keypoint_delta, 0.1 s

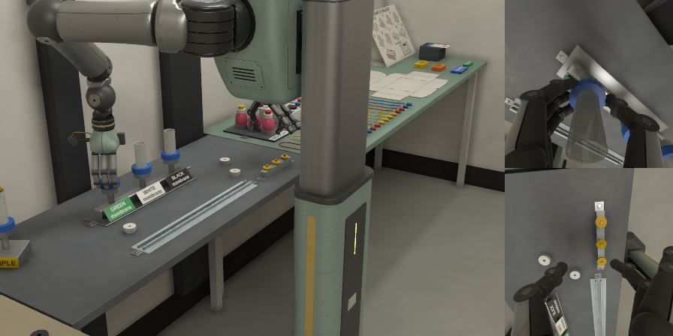R 40 668 1989, 2 100 -1, 84 -2 -55, 66, tips 0 -43 145, 23 103 129, 0 41 146, -23 102 129. L -402 699 1655, -1 100 0, -5 0 100, 52, tips 0 34 144, 23 -26 146, 0 -36 147, -23 -29 146. Base. Camera 806, 0 38 93, 100 1 0

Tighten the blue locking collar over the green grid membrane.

R500500500504499497496500502t500501500i500500500m500500500r500500500 L502500498528499481475499521t500479494i500506498m500517497r500509498 B500500500
